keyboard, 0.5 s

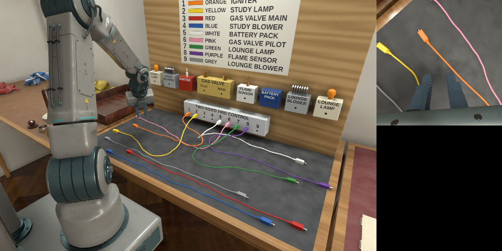R -222 419 944, -10 93 35, 95 -1 30, 22. Base. Camera 528, -1 46 89, 100 3 0

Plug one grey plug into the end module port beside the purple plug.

> a92 f19 s22 q20
